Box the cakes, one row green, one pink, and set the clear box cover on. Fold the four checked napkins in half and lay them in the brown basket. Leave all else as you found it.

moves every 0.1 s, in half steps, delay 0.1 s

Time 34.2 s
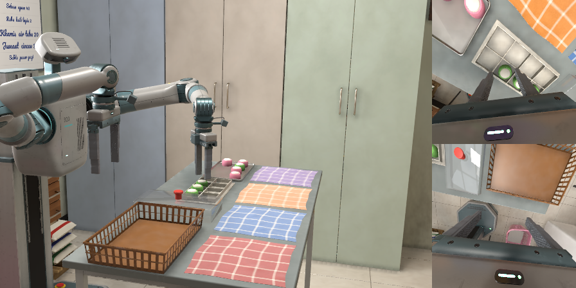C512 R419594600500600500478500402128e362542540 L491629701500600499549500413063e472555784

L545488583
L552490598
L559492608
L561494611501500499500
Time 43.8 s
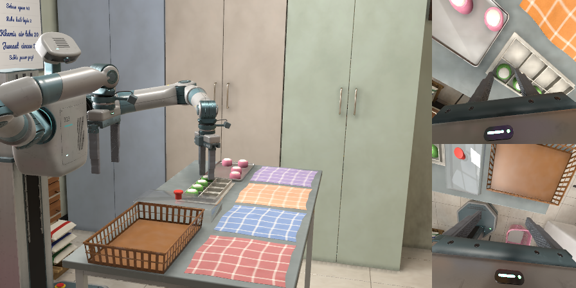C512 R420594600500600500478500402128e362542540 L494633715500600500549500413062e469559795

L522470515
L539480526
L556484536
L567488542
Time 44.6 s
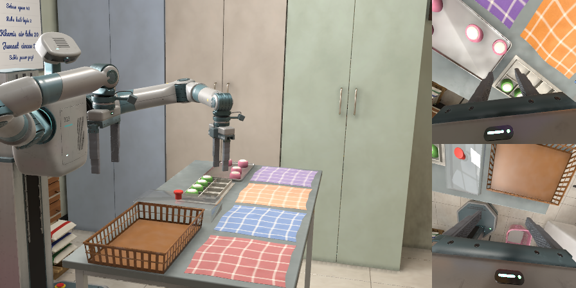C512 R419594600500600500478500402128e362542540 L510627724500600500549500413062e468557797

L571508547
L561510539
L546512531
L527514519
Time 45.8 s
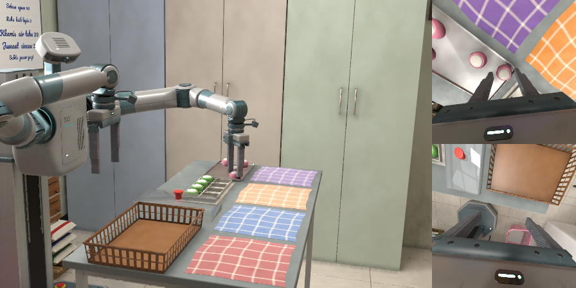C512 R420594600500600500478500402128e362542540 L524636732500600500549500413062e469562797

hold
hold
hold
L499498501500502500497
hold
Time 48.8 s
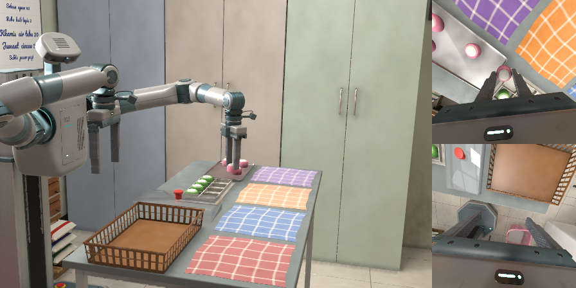C512 R419594600500600500478500402128e362542540 L520626722500600500548500412045e470557792

L454494394
L455494395
L455496398e516494424
L458496401e513492424
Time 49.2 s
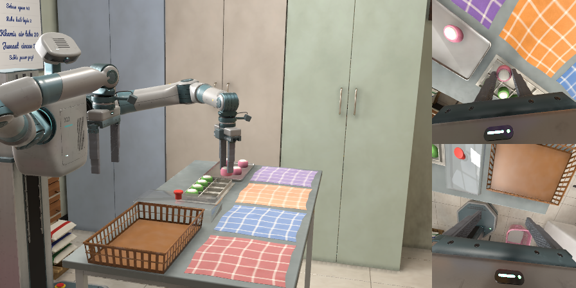C512 R419594600500600500478500402128e362542540 L513625705500600501548501412045e473556782

L456498402497500500500e512492423
L456500400
L455502395
L454502394
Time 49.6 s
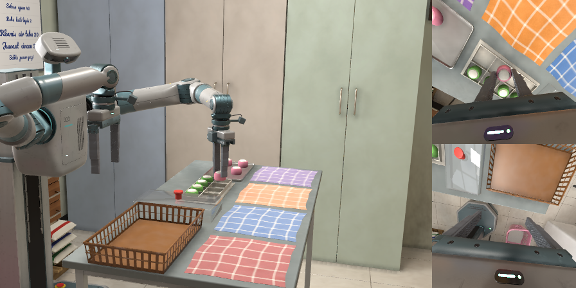C512 R419594600500600500478500402128e362542540 L506625689500600500548500412045e474554770

L455504395
L458504404
L463506416
L471506435
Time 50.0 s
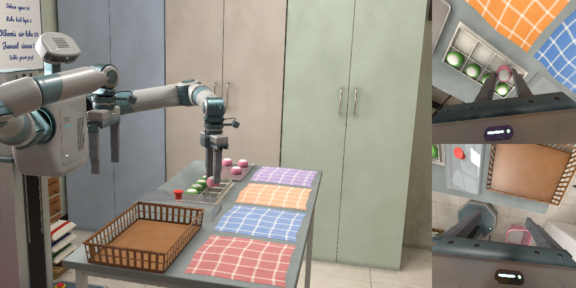C512 R419594600500600500478500402128e362542540 L500626673500600500548500412045e475555756

L479508455
L487512474
L492516488
L497522497
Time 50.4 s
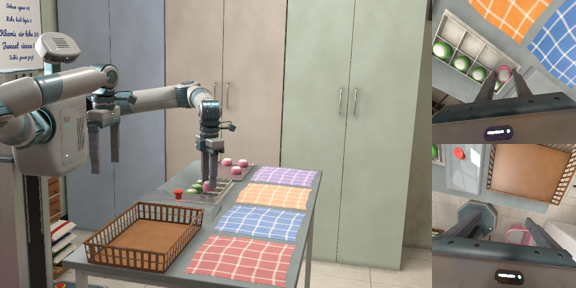C512 R419594600500600500478500402128e362542540 L496628665500600500548500412045e475556748

L499528501
L499532501
L499532501
L497528503
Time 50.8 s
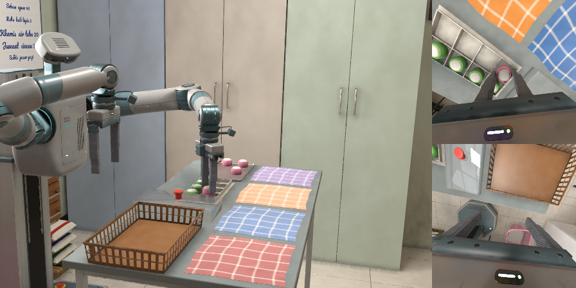C512 R419594600500600500478500402128e362542540 L496633665500600500548500412045e475558748

L497520503
hold
hold
hold
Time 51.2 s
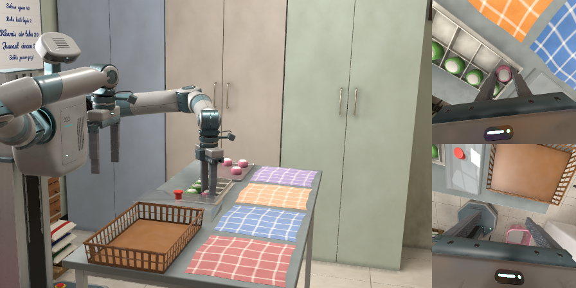C512 R419594600500600500478500402128e362542540 L496636665500600500548500412045e476560748

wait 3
L500498503
hold
hold
L500498503500500500517
hold
hold
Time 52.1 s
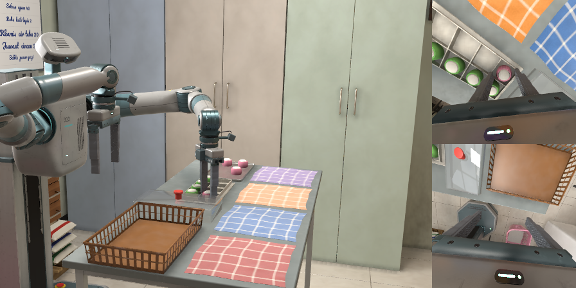C512 R419594600500600500478500402128e362542540 L497636665500600500548500412062e476561748

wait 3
L497486503
L497474503
L499462501
L500460503
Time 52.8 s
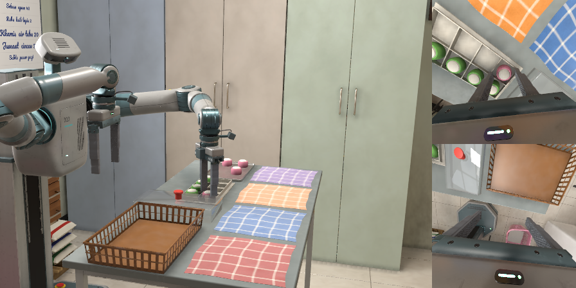C512 R419594600500600500478500402128e362542540 L496634665500600500548500412062e476560748

L502466511
L504476523
L510484542e501488528
L518488559
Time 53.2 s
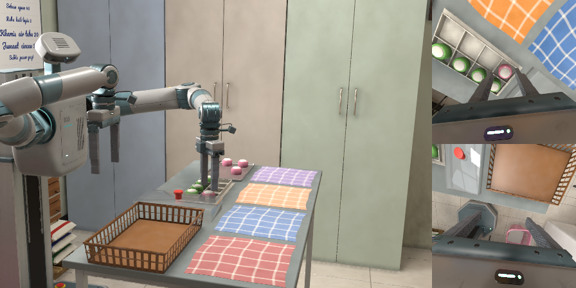C512 R419594600500600500478500402128e362542540 L497630667500600500548500412062e475557749

L524490578
L528490592
L533492607
L536492615
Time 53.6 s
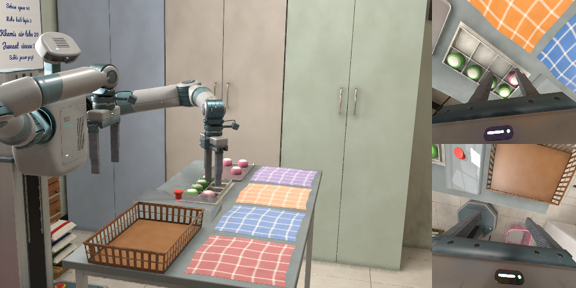C512 R419594600500600500478500402128e362542540 L501628679500600500548499412062e475556758

L537494620
L538494621
L535496618
L534496614e484500578
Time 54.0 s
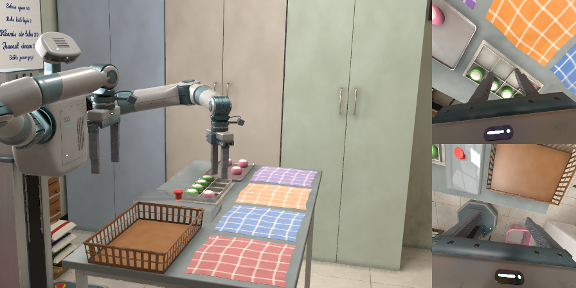C512 R419594600500600500478500402128e362542540 L507627697500600499548499412062e474556774

L533498610
L532498608
L533500612
L535502618
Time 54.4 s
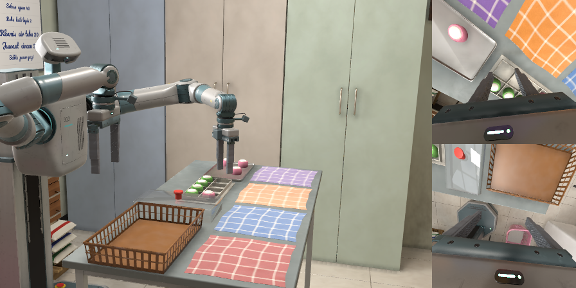C512 R419594600500600500478500402128e362542540 L513627714500600499548499412062e471556787

L537502620
L538504621
L537504617
L534504611503498500500e477506550
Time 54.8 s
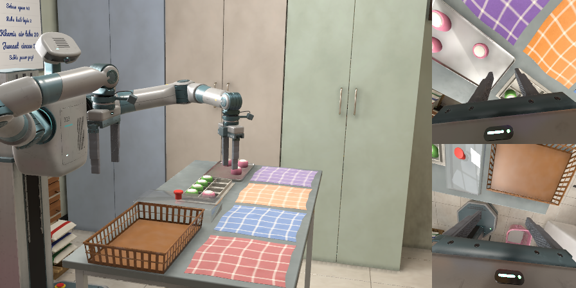C512 R419594600500600500478500402128e362542540 L519628733500600499548499412062e467558799

L529504600e479506543
L526504587e482506534
L519506566e489508523
L514508549e492506515
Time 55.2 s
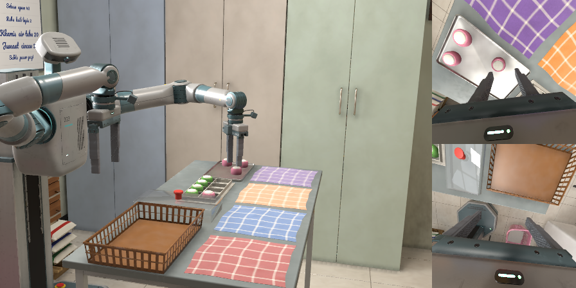C512 R419594600500600500478500402128e362542540 L524629748500600500549500413062e463559807

L508510527
L503512513
L500518506
L499524501
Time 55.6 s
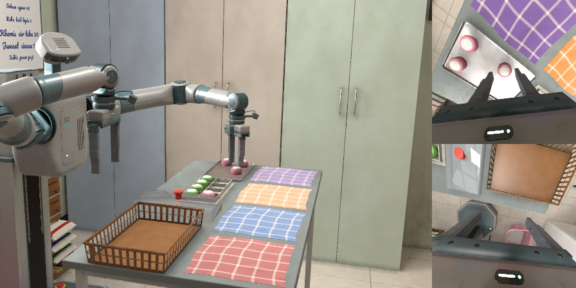C512 R420594600500600500478500402128e362542540 L525631753500600500549500413062e462560810

L499528501
L499526501
L497522500
L497516500
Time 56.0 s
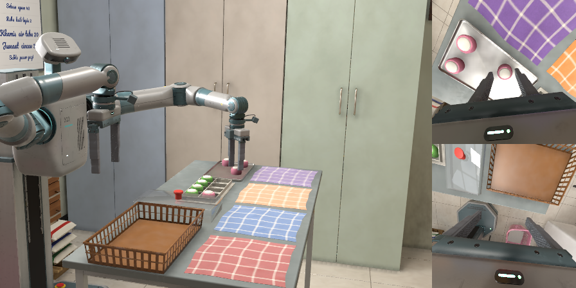C512 R420594600500600500478500402128e362542540 L525635753500600500549501413062e462562810

L499510501
L499504501
hold
hold
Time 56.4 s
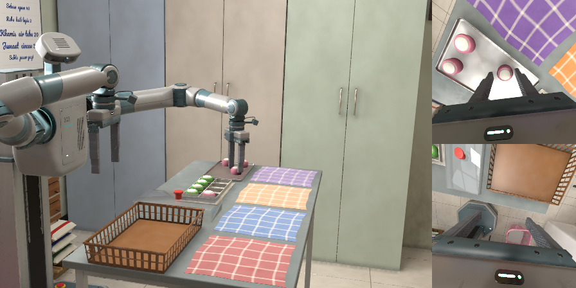C512 R420594600500600500478500402128e362542540 L525637753500600500549501413062e463563810

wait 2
L499498501500500500497
L499498501500500500496
hold
L497498500499500499497
hold
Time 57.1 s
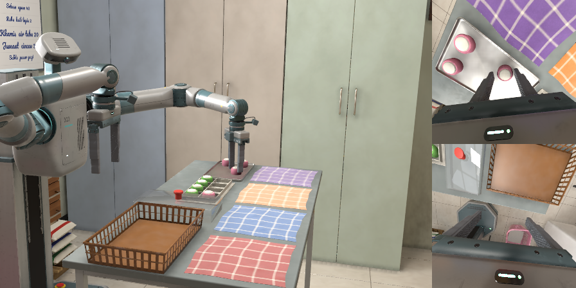C512 R420594600500600500478500402128e362542540 L525637753500600500549501413058e463563810

L499498501500500500497
hold
L500498500500500500497
hold
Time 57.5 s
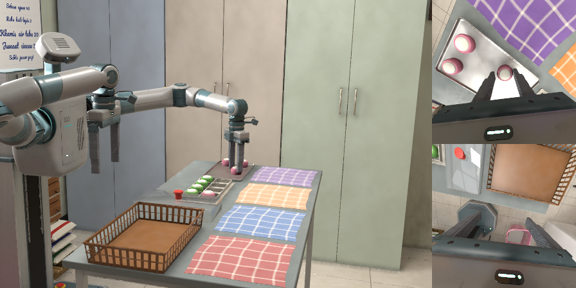C512 R419594600500600500478500402128e362542540 L525637753500600500549500413052e463563810

L497498500500500500497
hold
L497498500500500500497
hold
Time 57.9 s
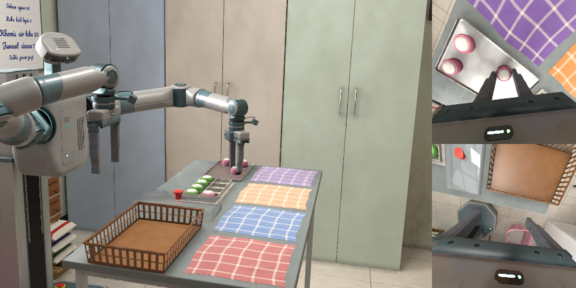C512 R419594600500600500478500402128e362542540 L525637753500600500549500413046e463563810

hold
L499498501
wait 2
L499490501
L499480501
L499464501
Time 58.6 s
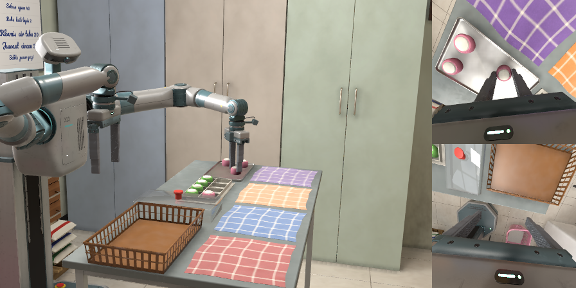C512 R420594600500600500478500402128e362542540 L525637753500600500549500413045e463563810

L499454501
L499452501
L497458500
L496468493
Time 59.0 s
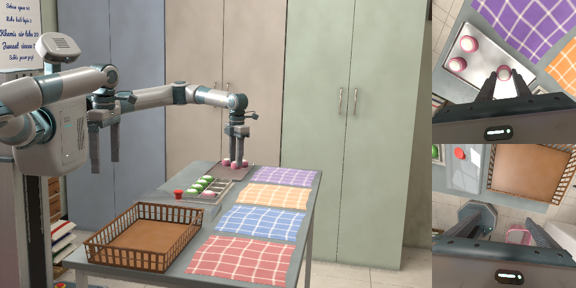C512 R419594600500600500478500402128e362542540 L525630753500600500549500413045e462561810

L491478484
L488486468
L482488452
L477490438
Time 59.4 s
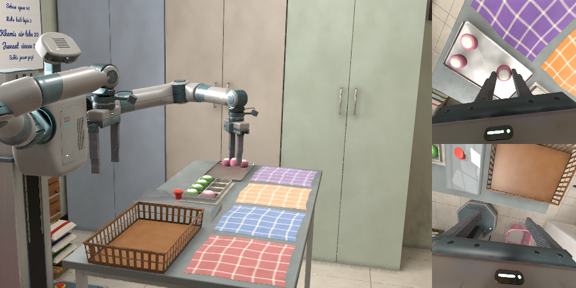C512 R420594600500600500478500402128e362542540 L524627750500600500549500413045e462559809

L472490423e518486460
L467492414
L466492407
L465494403
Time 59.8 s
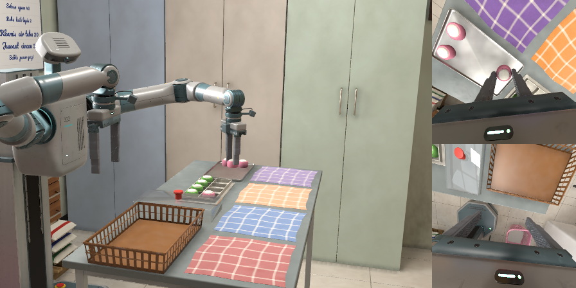C512 R420594600500600500478500402128e362542540 L520626738500600501549500413045e465557804

L465494403
L465496406
L466496410497502500500
L467498412
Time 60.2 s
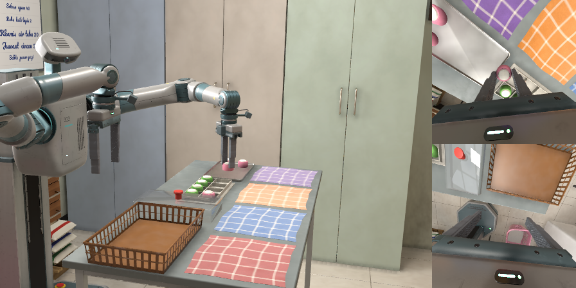C512 R420594600500600500478500402128e362542540 L515625723500600501549501413045e468556795

L468498413
L466500410e520492429
L466500407
L465500403
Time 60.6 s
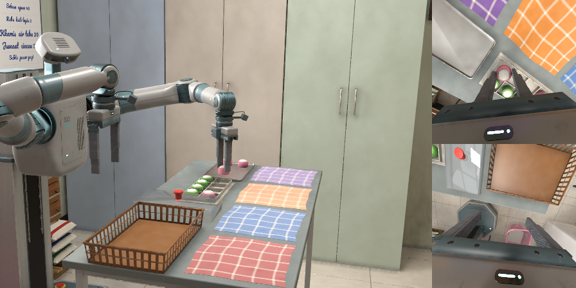C512 R420594600500600500478500402128e362542540 L510625708500600500548500412045e471556786

L465502403
L465504406
L467504412
L471504422
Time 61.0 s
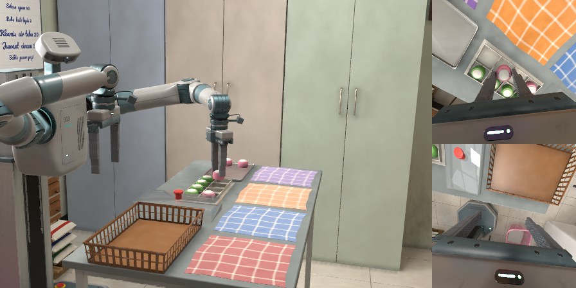C512 R419594600500600500478500402128e362542540 L505626693500600500548500412045e474555774

L474504432
L480506448
L484508464
L491510481
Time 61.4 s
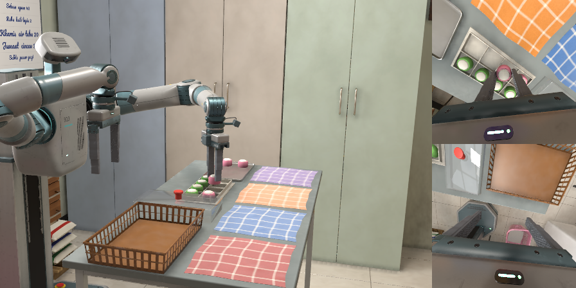C512 R419594600500600500478500402128e362542540 L501627682500600500548500412045e475555764

L495516491
L499522499
L499528501
L499532501
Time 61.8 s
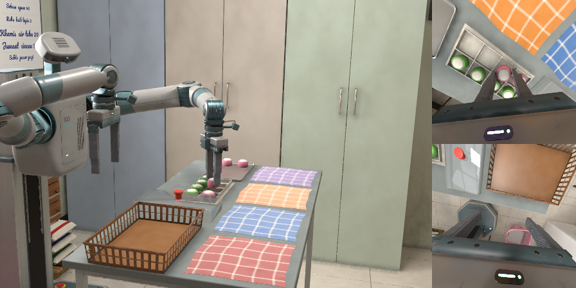C512 R419594600500600500478500402128e362542540 L501630680500600500548500412045e475557762

L497532503
L497528503
L500520503
L500512503
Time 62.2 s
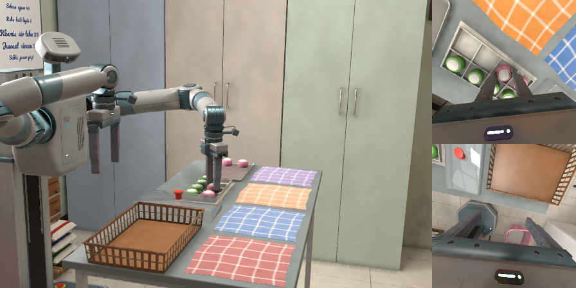C512 R419594600500600500478500402128e362542540 L500635680500600500548500412045e476560762

hold
hold
hold
hold
L499498501500500500518
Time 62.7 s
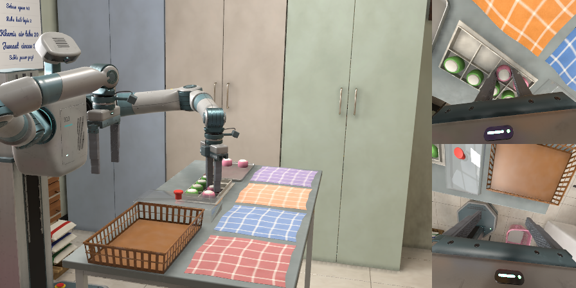C512 R419594600500600500478500402128e362542540 L501636680500600500548500412045e476561762

hold
hold
hold
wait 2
L497486503
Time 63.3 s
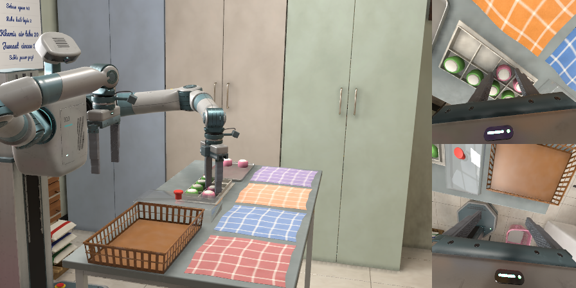C512 R419594600500600500478500402128e362542540 L501636680500600500548500412063e476561762

L497474503e497480497
L499462501e496472496
L500458503e496472496
L501466510e497484505
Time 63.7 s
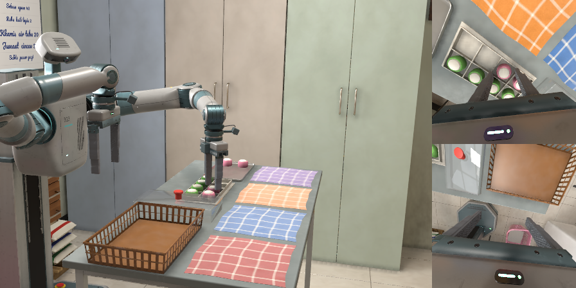C512 R419594600500600500478500402128e362542540 L501633680500600500548500412063e476558762

L502476520
L505484539
L507488556
L508490576
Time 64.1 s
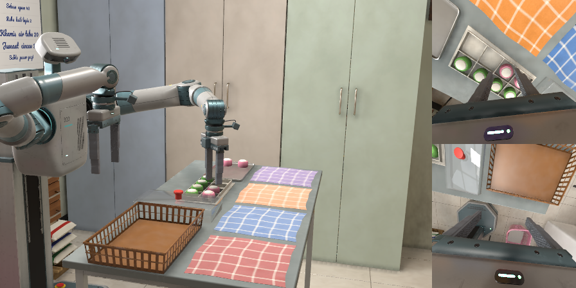C512 R420594600500600500478500402128e362542540 L501629683500600500548500412063e475556764

L512492591
L513492606
L516494614
L517494621
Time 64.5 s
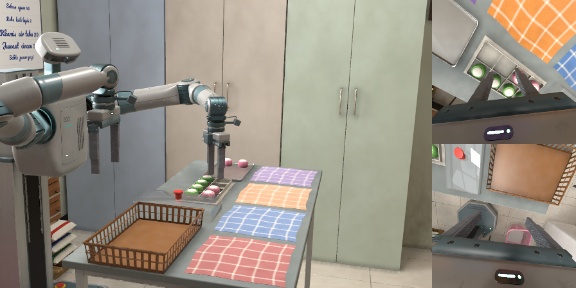C512 R419594600500600500478500402128e362542540 L503628697500600499548499412063e474556776

L516494627
L518494629e469502597
L518496629e466498591
L517498624e467502583
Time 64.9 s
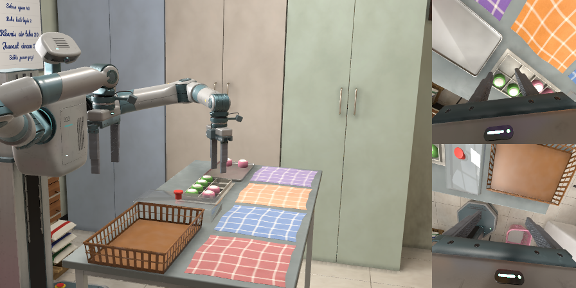C512 R419594600500600500478500402128e362542540 L506627717500600499548499412063e470556792

L515498620
L514498616
L514498613
L517498616
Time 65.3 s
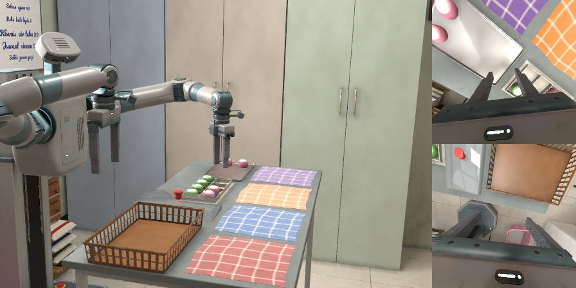C512 R419594600500600500478500402128e362542540 L509627736500600499548499412063e464557806

L517500621
L518500626
L518502629e457508563
L516502627
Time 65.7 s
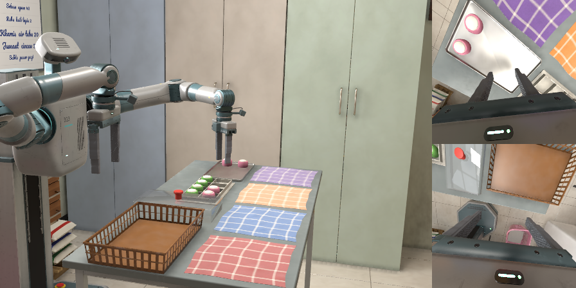C512 R419594600500600500478500402128e362542540 L512627755500600499548499412063e457559818

L517502624
L514504618503500500500
L515504610
L513504596
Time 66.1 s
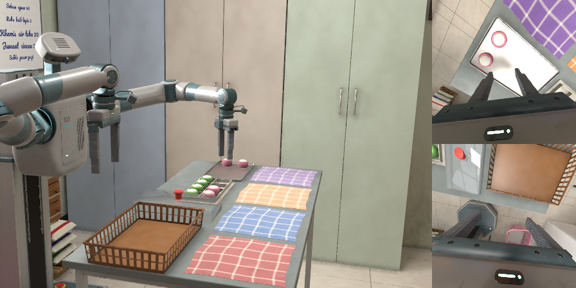C512 R419594600500600500478500402128e362542540 L515628774500600499548500412063e450561828

L511504581
L508504563
L504506544
L501508526
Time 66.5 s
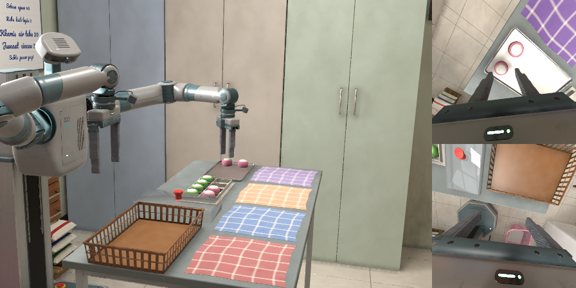C512 R420594600500600500478500402128e362542540 L517629787500600500548500412063e446562832

L499512511
L498518504
L499524501
L497526500e501504499
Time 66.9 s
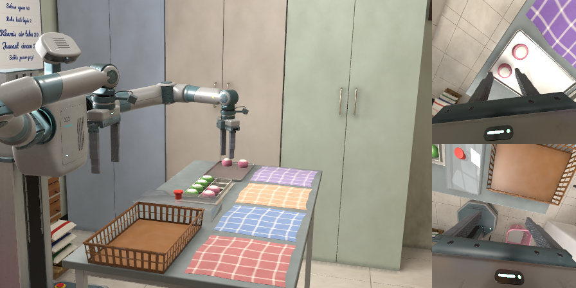C512 R420594600500600500478500402128e362542540 L517631789500600500548500412063e445564833

L497526500
L499522499
L499516499
L499510499
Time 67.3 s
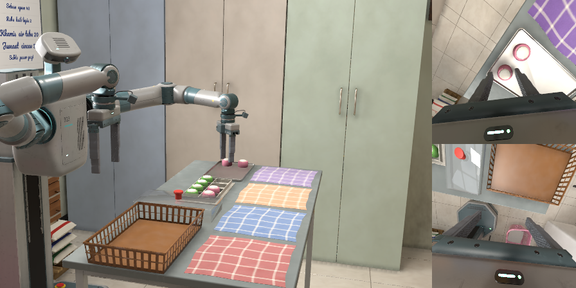C512 R420594600500600500478500402128e362542540 L517636789500600500548500412063e445564833

hold
L499500501
hold
hold
L497498500500500500497
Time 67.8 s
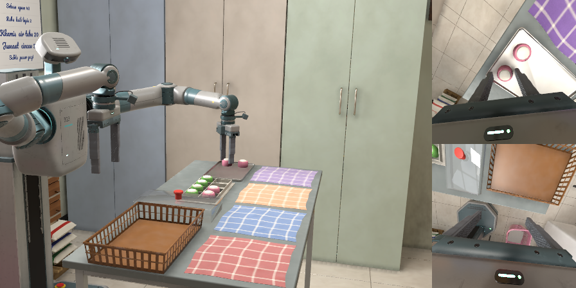C512 R420594600500600500478500402128e362542540 L517637789500600500548500412063e445565833

L499498499500500500496
hold
L499498499499500499497
hold
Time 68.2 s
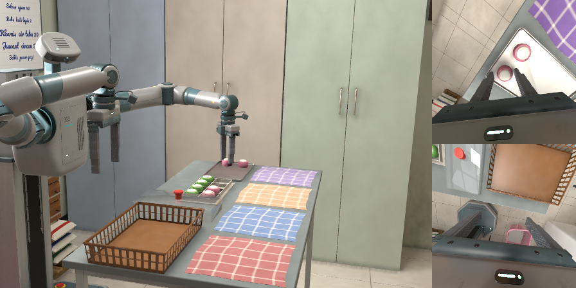C512 R420594600500600500478500402128e362542540 L517637789500600500548500412056e445565833

L499498501500500500497
hold
L499498501500500500497
hold
